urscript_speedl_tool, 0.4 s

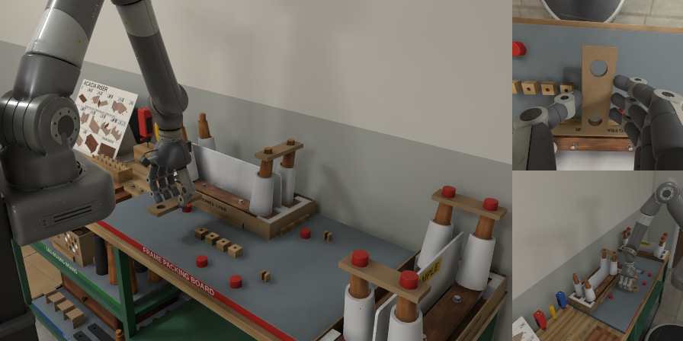R -227 599 1227, 0 100 2, -73 -2 68, 44, tips 0 -35 176, 30 32 178, 0 31 178, -30 31 178. Base. Camera 1515, 0 39 92, 100 0 0

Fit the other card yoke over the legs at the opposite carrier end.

speedl(in_tool([-0.077, 0.067, -0.196, 0.00, 0.00, 0.00]), a=5)
rq_move(207)
set_thumb([0.000, 0.000, 0.000])
set_index([0.000, 0.000, 0.000])
set_middle([0.000, 0.000, 0.000])
set_ring([0.000, 0.000, 0.000])
set_base([0.000, 0.000, 0.000])
